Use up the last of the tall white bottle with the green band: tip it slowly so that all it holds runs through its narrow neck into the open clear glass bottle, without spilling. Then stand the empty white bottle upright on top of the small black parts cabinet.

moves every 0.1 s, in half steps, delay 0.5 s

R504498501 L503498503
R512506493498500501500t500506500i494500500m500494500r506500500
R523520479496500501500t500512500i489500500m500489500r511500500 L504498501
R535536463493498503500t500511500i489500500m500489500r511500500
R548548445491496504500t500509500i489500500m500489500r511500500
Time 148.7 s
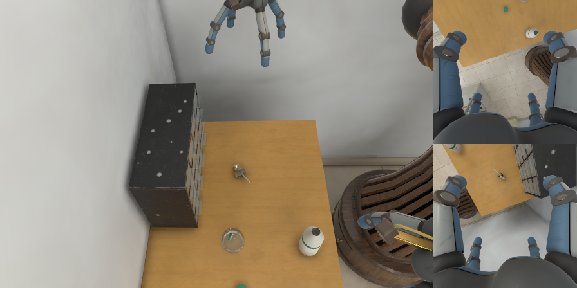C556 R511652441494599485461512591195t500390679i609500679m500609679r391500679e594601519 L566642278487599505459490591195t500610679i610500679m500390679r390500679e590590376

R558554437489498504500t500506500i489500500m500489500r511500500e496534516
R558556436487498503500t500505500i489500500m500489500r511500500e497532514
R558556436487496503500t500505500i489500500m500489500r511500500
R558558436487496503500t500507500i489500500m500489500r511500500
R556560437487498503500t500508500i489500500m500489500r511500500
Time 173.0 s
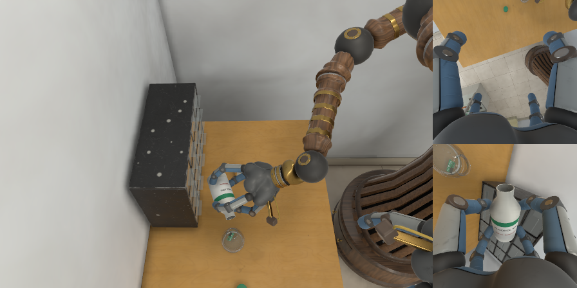C556 R491726362419559503452432555082t500449678i551502678m501550679r449499678e592670454 L566642278487599505459490591195t500610679i610500679m500390679r390500679e590590377

R487394522480504499500e489464520
R486394523478504497500e492468519
R484394523476504496500e492466517
R483398527476504496500e494468519
R480398532472502498500e494472527
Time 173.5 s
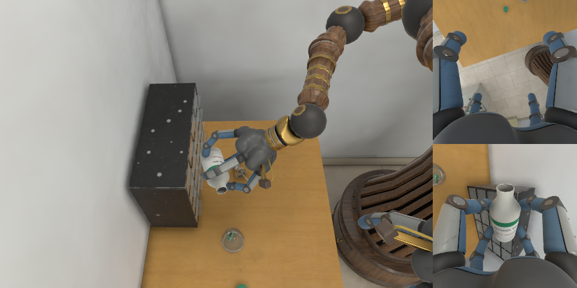C556 R487697367421561493454449573082t500449678i551502678m501550679r449499678e587662467 L566642278487599505459490591195t500610679i610500679m500390679r390500679e590590376

R477402536468502497500e496480528
R472416541466504496500e498490526
R470436542464502496500e499502529
R469462546464502496500e502516535
R469484546464502496500
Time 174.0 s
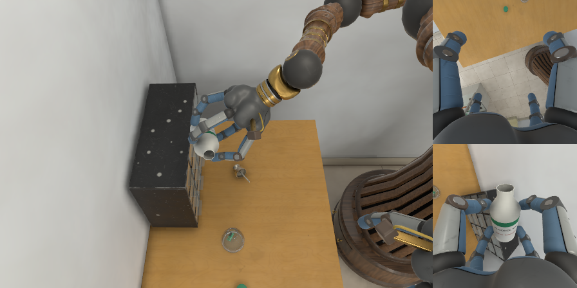C556 R482668372423561483456468584082t500449678i551502678m501550679r449499678e584652475 L566642278487599505459490591195t500610679i610500679m500390679r390500679e589590376

R469508546464500496500
R467528546462500495500
R465540545462500495500
R468546542462500495500
R467552535464502498500e518560512
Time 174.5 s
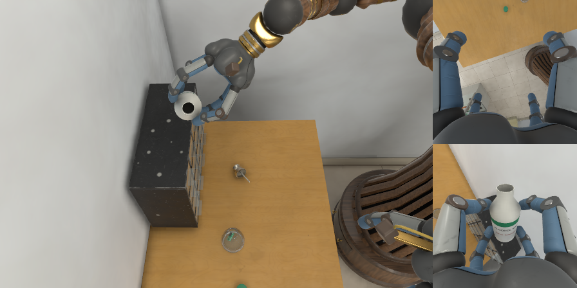C556 R475649381425557467457495590082t500449678i551502678m501550679r449499678e583650484 L566642278487599505459490591195t500610679i610500679m500390679r390500679e589590376

R465558525464502496500e520554503
R466566513464504496500e516552483
R467572501466506496500e515548471
R472570487472506498500e513536464
R477564482478506497500e508524459
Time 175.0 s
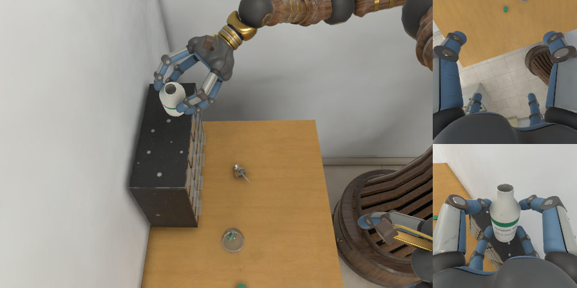C556 R464656393428545447458533585082t500449678i551502678m501550679r450499678e587667493 L566642278487599505459490591195t500610679i610500679m500390679r390500679e589590376

R485554484482506498500e504516464
R491544488488506499500
R496536493494504501500
R501530496496502499500
R503520503498500500500
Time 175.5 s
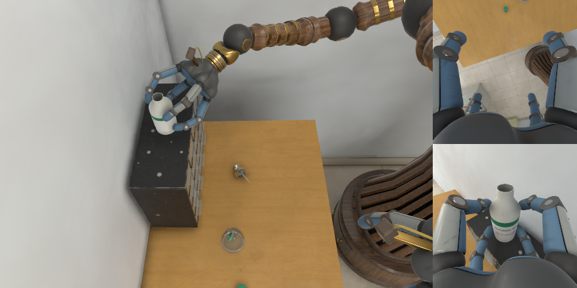C556 R453674394428530438464560571082t500449678i551502678m501550679r450499679e592680490 L566642278487599505459490591195t500610679i610500679m500390679r390500679e589590376

R506510501
R506504501
R506500501
hold
hold
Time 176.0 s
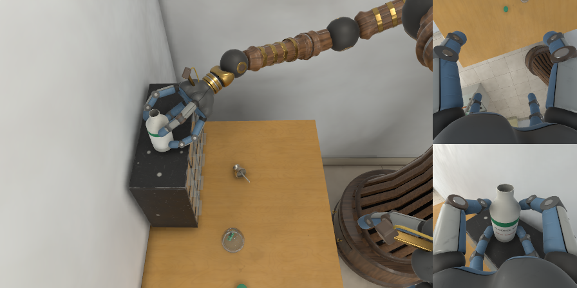C556 R449687391426525438468568565082t500449678i551502678m501550679r450499679e594685484 L566642278487599505459490591195t500610679i610500679m500390679r390500679e589590376

hold
hold
hold
hold
hold
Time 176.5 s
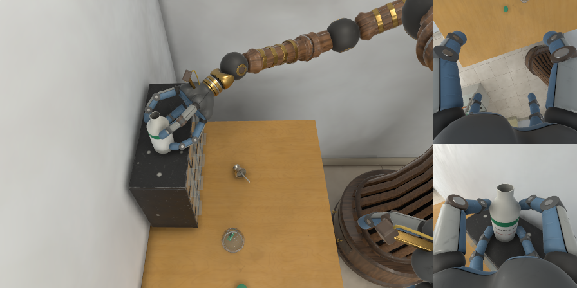C556 R449688391426524437467568565082t500449678i551502678m502550679r450499678e594686483 L566642278487599505459490591195t500610679i610500679m500390679r390500679e589590376

hold
hold
hold
R503500503
R503502503t500506499i492499499m498492498r508501498
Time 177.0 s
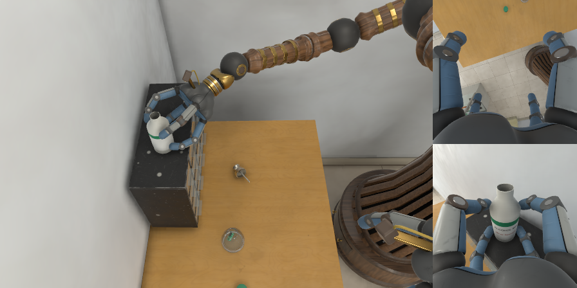C556 R449688391426525437467568565082t500449678i551502678m502550679r450498678e594686483 L566642278487599505459490591195t500610679i610500679m500390679r390500679e589590376

R506502501t500502499i497500499m499497499r503501499
R506502501t500499500i501500500m500501500r499501500
Rm499502500r498501500
Rt500499500i501500500m499503500r497501500
Rt500498500i502500500m499503500r497501500
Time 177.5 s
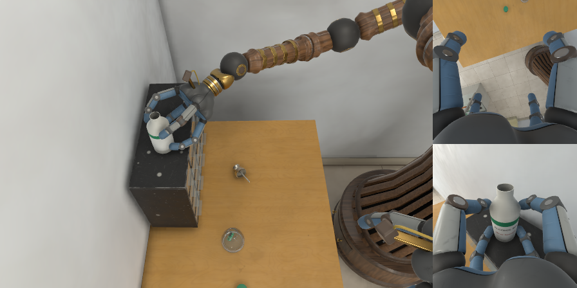C556 R449688391426525437467568565082t500449678i551501678m502550679r450498678e594686483 L566642278487599505459490591195t500610679i610500679m500390679r390500679e589590376

Rt500496499i504500499m499505500r495501500
hold
Rt500498500i502499500m499504500
Ri501499501m499502500r498501500
R505496503t500497501i504499501m498504500r495501500
